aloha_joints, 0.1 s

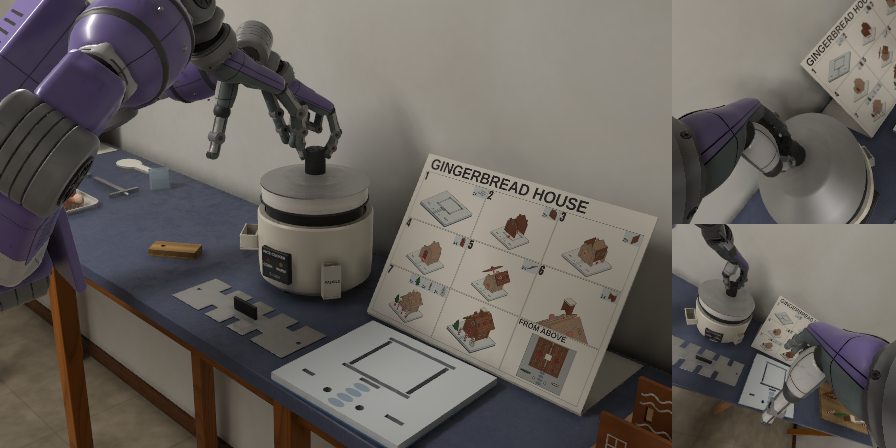R joints 40 129 33 108 -58 78 -145, 404 -264 372, 0 0 -100, 100 0 0, 96, tips 15 -12 123, 21 106 124, 4 106 125, -13 107 122. L joints 140 8 -79 54 75 -79 33, 675 -19 254, 2 0 -100, -97 25 -2, 27, tips 15 -27 124, 24 -69 125, 5 -68 125, -10 -43 55. Torso joints 339. Base. Camera -124 -1178 678, 55 75 -37, 81 -59 1
[2.437, 0.136, -1.373, 0.950, 1.311, -1.376, 0.575, 0.28, 0.015, -0.027, 0.124, 0.024, -0.069, 0.125, 0.005, -0.068, 0.125, -0.010, -0.043, 0.055, 0.700, 2.255, 0.581, 1.881, -1.020, 1.362, -2.524, 1.00, 0.015, -0.012, 0.123, 0.021, 0.106, 0.124, 0.004, 0.106, 0.125, -0.013, 0.107, 0.122, 0.339, 0.000, 0.000, 0.000]

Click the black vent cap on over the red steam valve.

[2.412, 0.133, -1.384, 0.950, 1.308, -1.369, 0.575, 0.12, 0.020, -0.067, 0.106, 0.021, -0.049, 0.118, 0.006, -0.047, 0.115, -0.010, -0.042, 0.056, 0.692, 2.259, 0.582, 1.874, -1.019, 1.359, -2.527, 1.00, 0.015, -0.012, 0.123, 0.021, 0.106, 0.124, 0.004, 0.106, 0.125, -0.013, 0.107, 0.122, 0.338, 0.000, 0.000, 0.000]
